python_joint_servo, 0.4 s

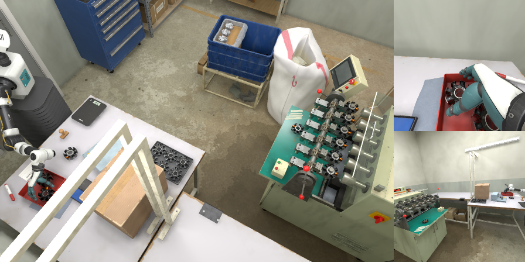R joints 33 50 77 -4 -92 119, 468 -716 882, 44 -38 -82, -59 -81 6, 96, tips 15 -9 124, 21 103 125, 4 103 125, -12 103 122, -28 100 105. Torso joints 222. Base. Camera 1448 -1150 2469, -7 52 -85, 99 13 0
arm.servo_j([0.569, 0.876, 1.340, -0.074, -1.598, 2.077])
arm.gripper.move(0.096)
arm.move_thumb(0.015, -0.009, 0.124)
arm.move_index(0.021, 0.103, 0.125)
arm.move_middle(0.004, 0.103, 0.125)
arm.move_ring(-0.012, 0.103, 0.122)
arm.move_little(-0.028, 0.100, 0.105)
torso.move(0.222)
base.move(0.000, 0.000, 0.000)

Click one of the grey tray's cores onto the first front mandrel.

arm.servo_j([0.625, 0.897, 1.359, -0.067, -1.651, 2.025])
arm.move_middle(0.004, 0.102, 0.125)
arm.move_ring(-0.012, 0.103, 0.121)
arm.move_little(-0.028, 0.102, 0.103)
